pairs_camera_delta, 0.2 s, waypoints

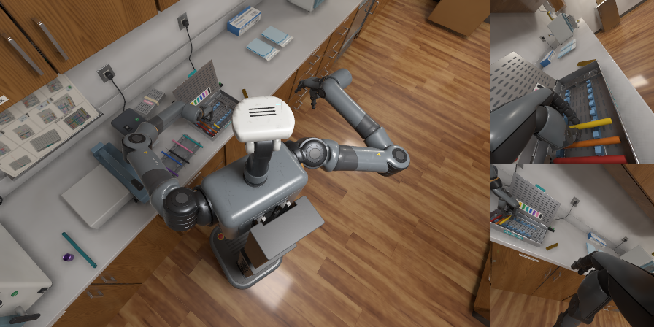R 285 -308 1139, -4 44 90, -52 -78 36, 96, tips 17 -13 122, 29 106 123, 6 107 125, -18 107 121. L -196 -234 1306, -1 40 91, -26 88 -39, 0, tips 17 -35 123, 24 -56 125, 6 -45 63, -14 -43 56. Base. Camera 1121, 4 -44 -90

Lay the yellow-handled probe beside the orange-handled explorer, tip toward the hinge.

R: position x=+1 y=+0 z=+0 | L: position x=+0 y=+7 z=+13 rotation rx=-0.3 ry=-0.3 rz=-0.2 thumb thumb_x=+1 thumb_y=-6 thumb_z=-1 index index_x=-1 index_y=+6 index_z=-2 middle middle_x=+0 middle_y=+0 middle_z=+0 ring ring_x=+0 ring_y=+2 ring_z=+1 | base forward=+0 left=+0 turn_left=+0.0
